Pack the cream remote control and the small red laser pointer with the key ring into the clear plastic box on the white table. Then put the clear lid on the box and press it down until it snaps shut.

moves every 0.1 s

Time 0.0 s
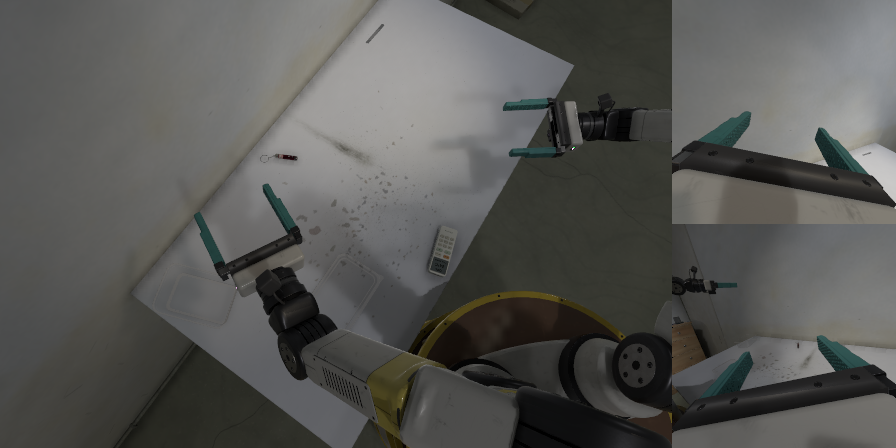C570 R600701380400507500499492600110e670630322 L454653314450507586586514549110e543585229

R500499499 L500499499500500500468
L506504499498501500500
L516512500496503499500
L527522502493504498500
L536530503489505498500
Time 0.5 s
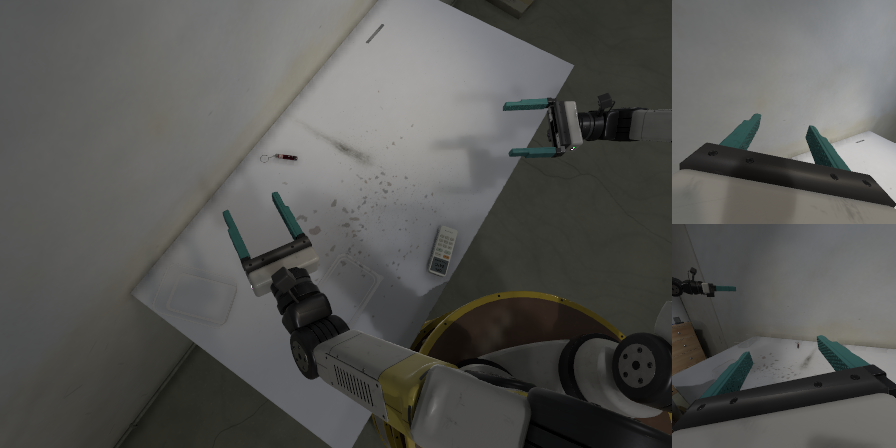C570 R600701380400507500500492600110e670630322 L463661315454515587588516544078e545584228

L540535504487507498500
L541536505487508497500
L539536509486508497500
L536536513484509497500
L535536516483509497500
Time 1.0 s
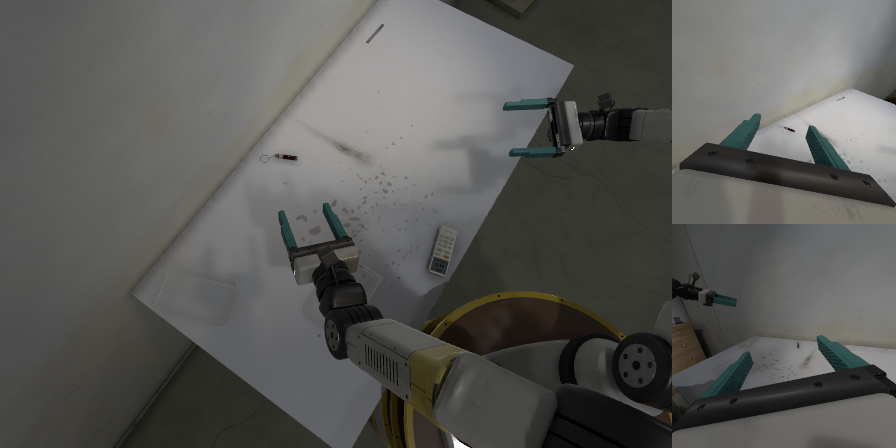C570 R600701380400507500500492600110e670630322 L484681321468541586595522524078e549584228

L537536517484509496500
L539536517484508496500
L540535516485508497500
L541535515486508497500
L541534514487507497500
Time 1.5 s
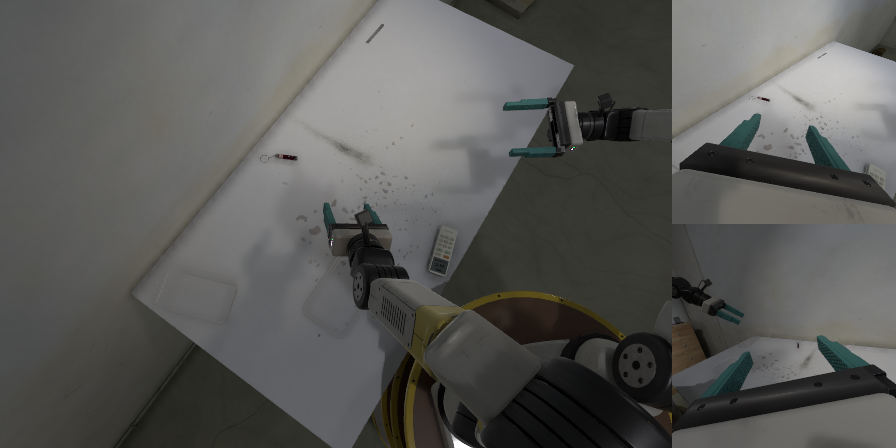C570 R600701380400507500500492600110e670630322 L506701330484565574598520504078e543585233

L542534512488507498500
L544534510489507498500
L538529506490505498500
L527520502493504498500
L520515500495503499500
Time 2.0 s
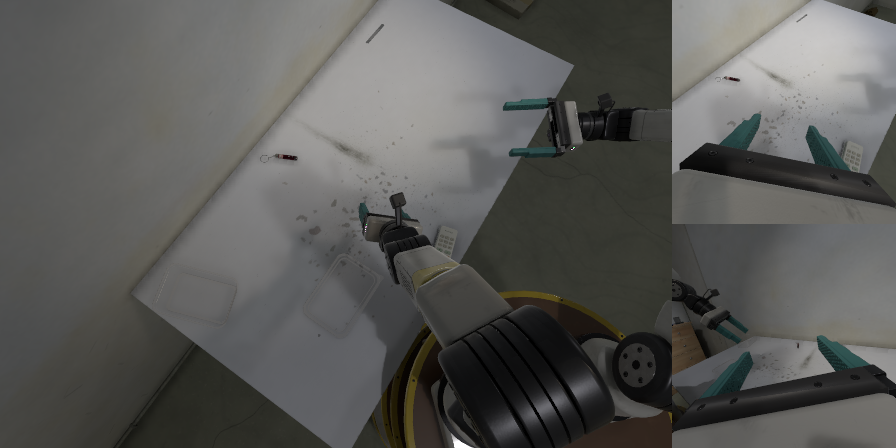C570 R600701380400507500500492600110e670630322 L525716334493578563598517491078e536588244

L518514500495502499500
L521514501495503499500
L526519499494503499500
L533525497492504498500
L539528496491505498500
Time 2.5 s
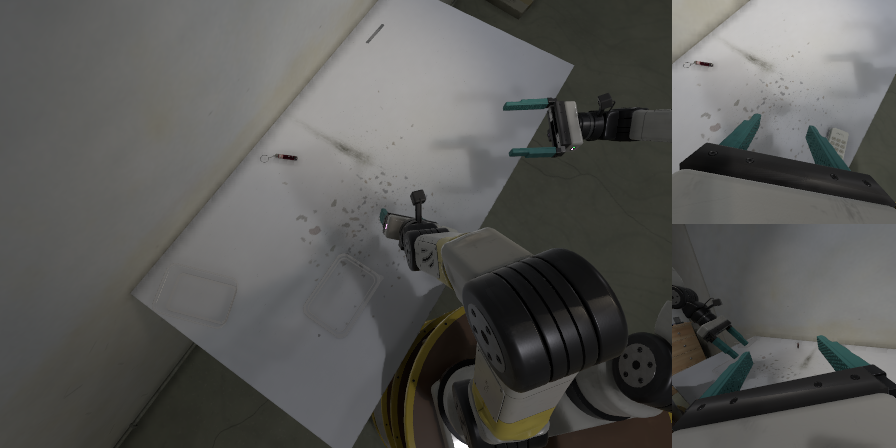C570 R600701380400507500500492600110e670630322 L539727334499585553598512483078e543590258

L541531493491505498500
L544532488490506498500e530512540
L544532484489506498500e532513538
L542531481489506498500e530514534
L539529479490506498500e528515530
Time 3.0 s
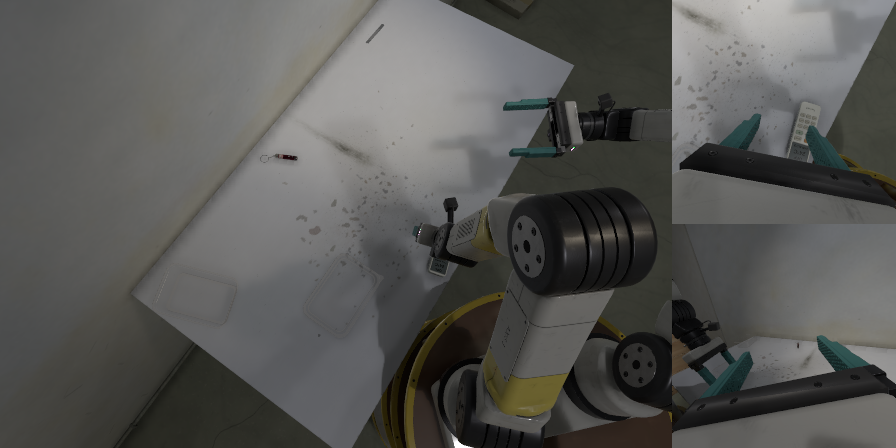C570 R600701380400507500500492600110e670630322 L563745326506594535595505471078e558596277

L532524481491505498500e523514524
L523518486493504498500
L514510492496502499500
L505504496
L501500498
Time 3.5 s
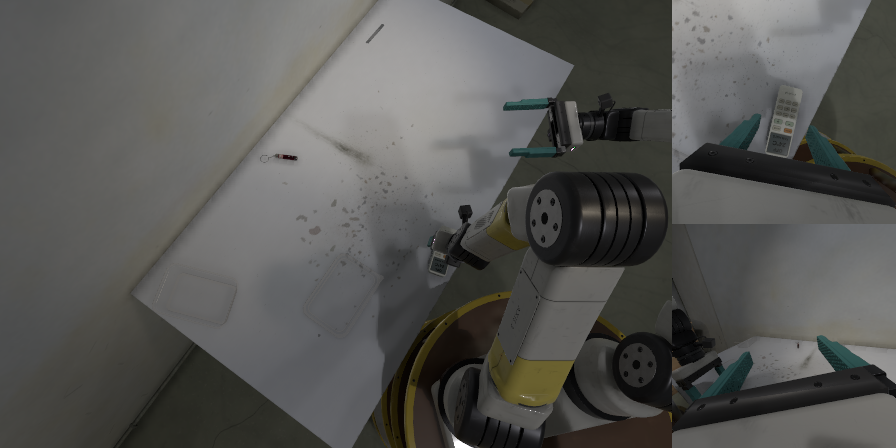C570 R600701380400507500500492600110e670630322 L572752321509596526594500466078e567600285

hold
hold
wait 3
L499499499
hold
hold
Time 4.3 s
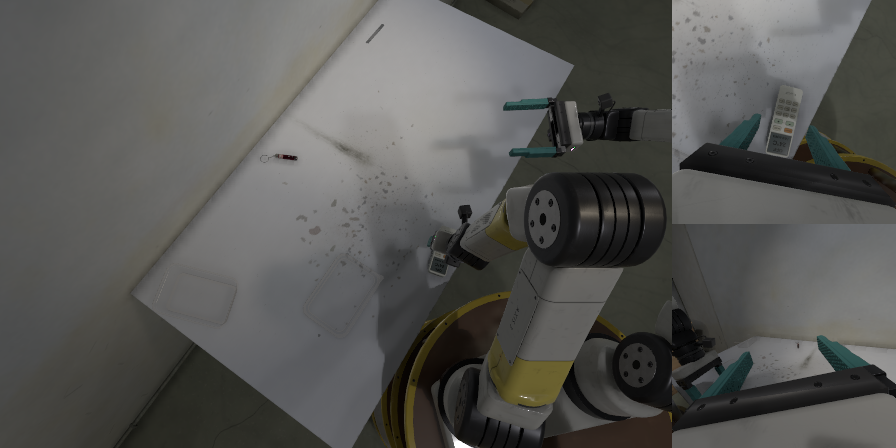C570 R600701380400507500500492600110e670630322 L571752321509596526594500466078e566600285

hold
L499509498500501500500e508509512
L500519497e517517522
L501521498e521520524
L500518499e520519520
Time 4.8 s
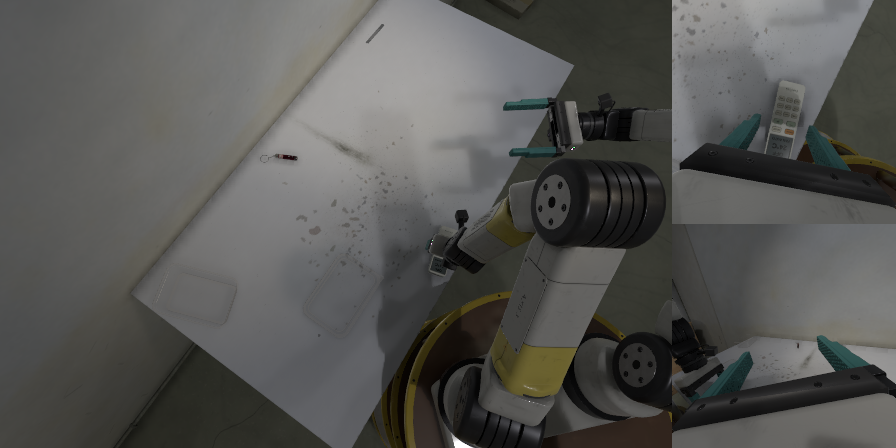C570 R600701380400507500500492600110e670630322 L572759321509596526594500465078e573606292

R500499498 L500516500e515518518
L500514501e510516515
L500508500e505510509
Le501504504
R499499499
L500500499500500500460
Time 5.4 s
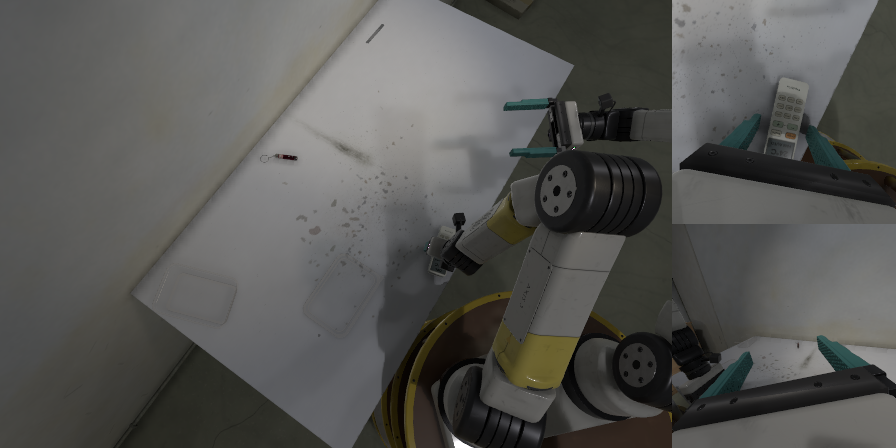C570 R600701380400507500500492600110e671630322 L572764321509596526594500465078e578612297

L500500499500500500460
L499499499500500500460
L499499499
L499500499500500500460
L500500499500500500460
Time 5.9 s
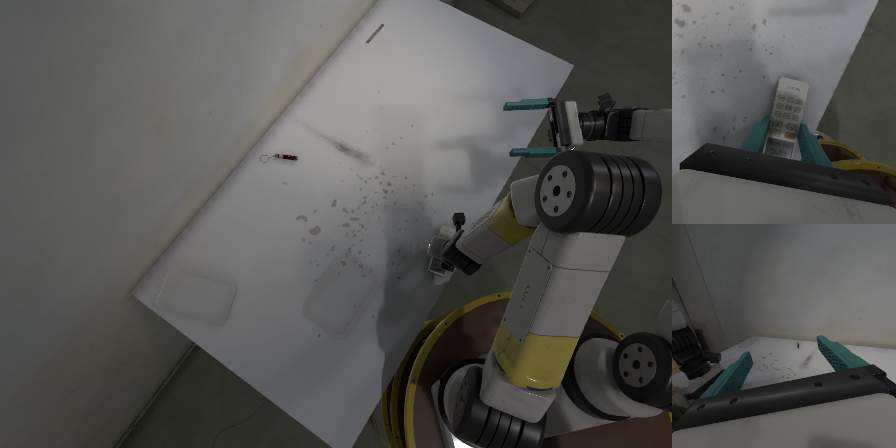C570 R600701380400507500500492600110e670630322 L572764321509596526594500465047e578612297

L500500499500500500490
L500500499500500500490
L499500499500500500490
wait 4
L499487499
L497474499500499500500
L486470498500494500500
L473472496500489500500
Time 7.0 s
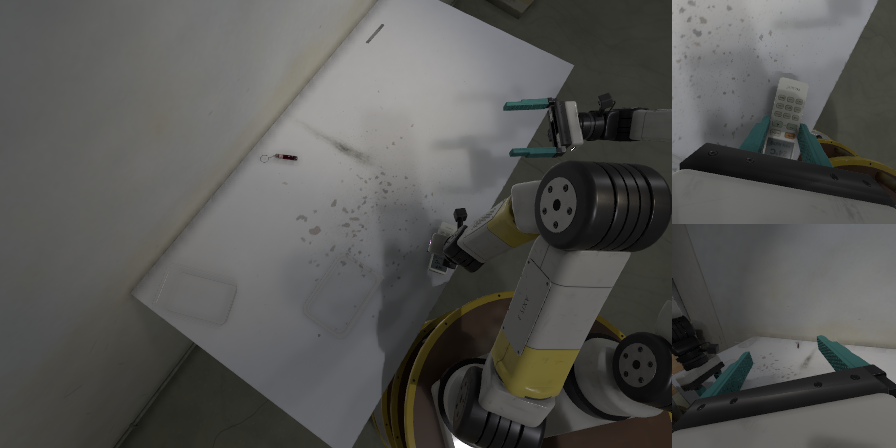C570 R600701380400507500499492600110e670630322 L569756321508596526595500469047e572603289

L462477497500484499500
L456482497500482499500
L454486495500482500500
L453488493500482501500
L450491488500484501500
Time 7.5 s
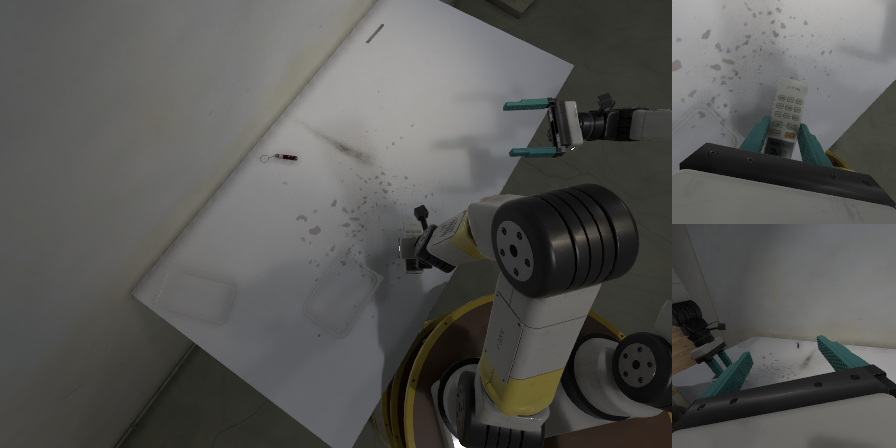C570 R600701380400507500499492600110e671630322 L546746319500596527600500501047e554596277

L448495485500487500500
L447497486500487500500
L446499488500487501500
L446499489500487501500
L446499489501487500500
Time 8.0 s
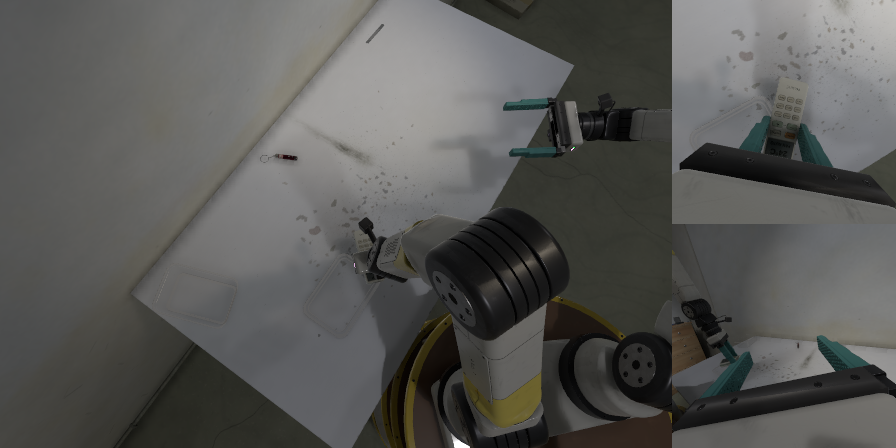C570 R600701380400507500500492600110e670630322 L516745313493596526597500526047e535596268

L446499489501487500500
L445499489500487500500
L445499490500488500500
L445499489500487501500e469511479
L446499489500487501500e474511484
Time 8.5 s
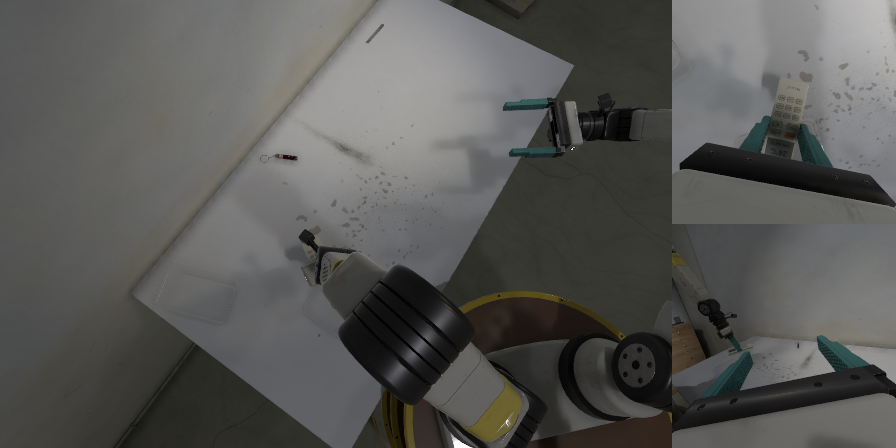C570 R600701380400507500499492600110e670630322 L486745308487596524587500549047e514601255

L446499489501487500500e475512485
L446499489501487500500
L446499489500487501500
L446498489500487501500
L446498489500488501500
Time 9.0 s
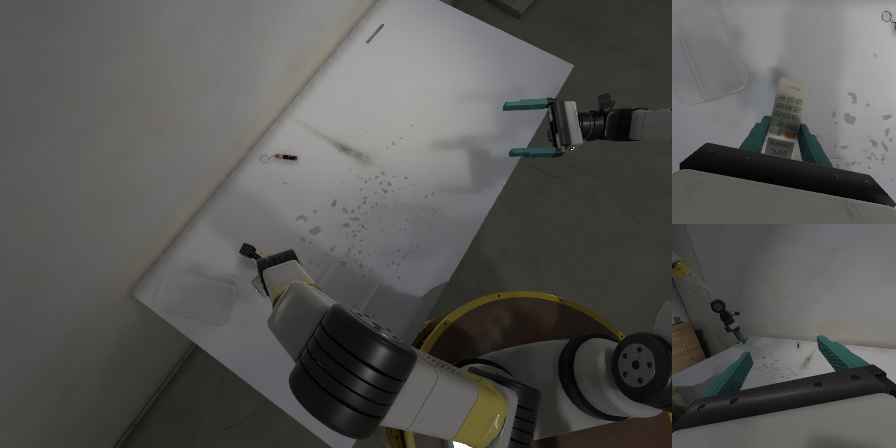C570 R600701380400507500499492600110e670630322 L456745302481596520573500569047e501608247

L446499489500488500500
L447499490501487500500
L447499490501487501500e479521494
L447499489500487501500e479523495
L449498490500488501500e480524498
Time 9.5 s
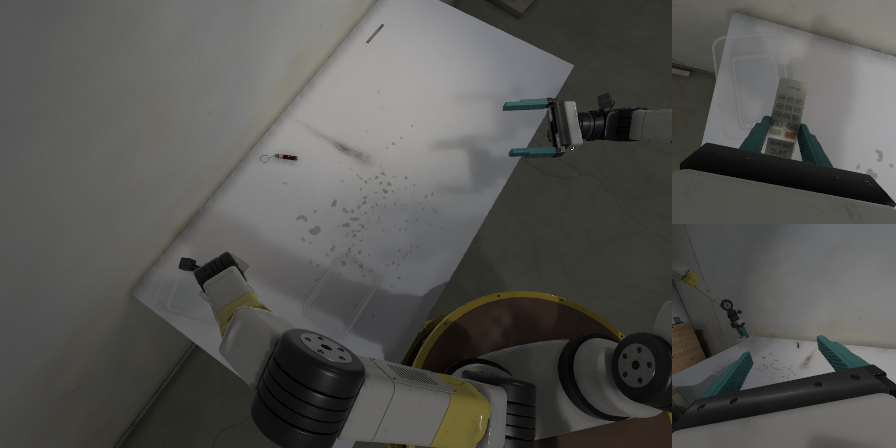C570 R600701380400507500500492600110e670630322 L426745297478596515554500584047e489620242

L453498490500489501500e481525496
L464499492500491501500e485521497
L476499494500494501500
L489498497
L497498499
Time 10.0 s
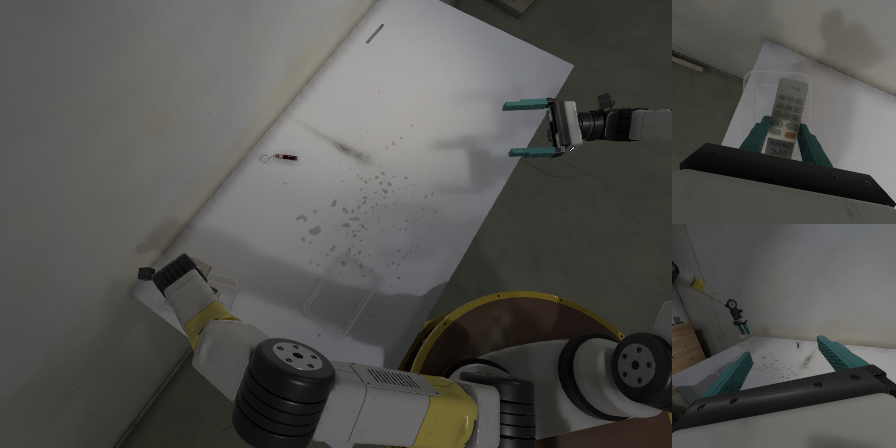C570 R600701380400507500500492600110e670630322 L409745294475596511542500591047e482629240

hold
hold
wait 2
L503498500
hold
hold
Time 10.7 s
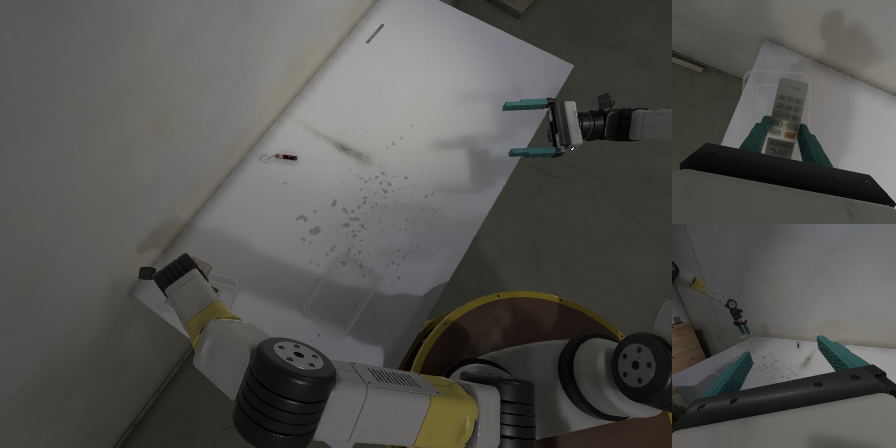C570 R600701380400507500500492600110e670630322 L409745294475596511542500591047e482628240

hold
L502508499500499500500
L503518499
L504525499
L504526498
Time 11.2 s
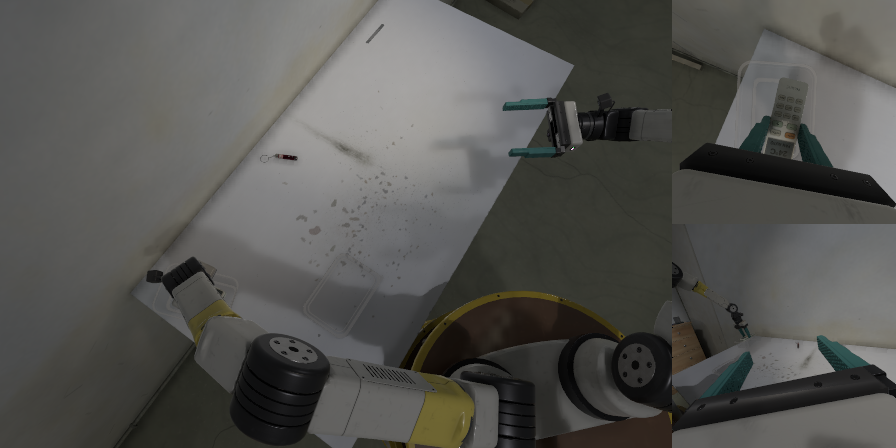C570 R600701380400507500500492600110e670630322 L410754294475596511541500591047e481632242

L503523499501499500500
L502517499
L501514499
L501512500500500501515
L501507499500500501504
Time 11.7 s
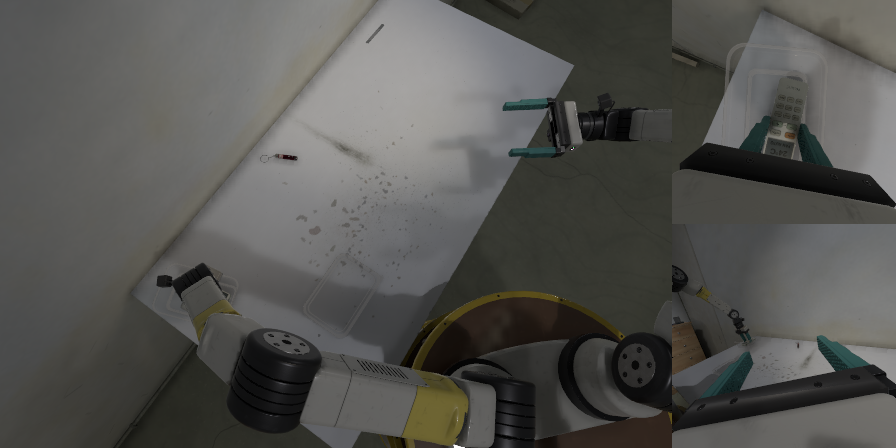C570 R600701380400507500500492600110e670630322 L411763294475596511540500591047e478637244

L501502499
L500499499500500500500
hold
hold
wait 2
L501486499
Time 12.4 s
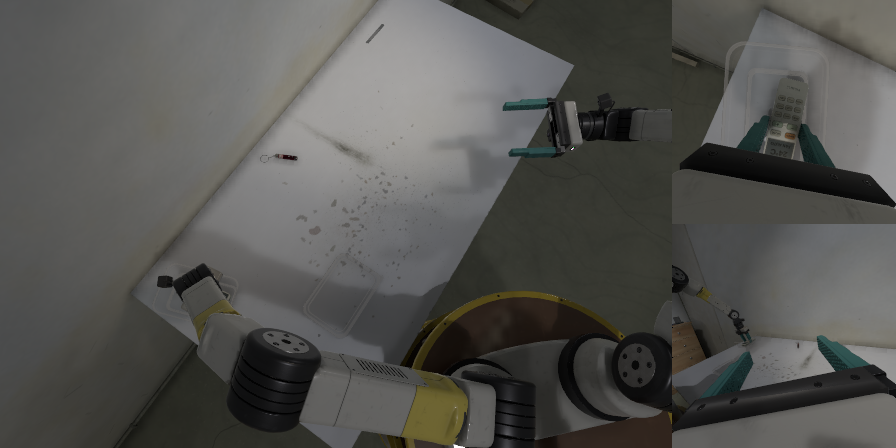C570 R600701380400507500500492600110e670630322 L411764294475596511540500592051e478638244

L501473500
L502461500
L504456504500500500491
L511466519501499502500
L518482535501497504500
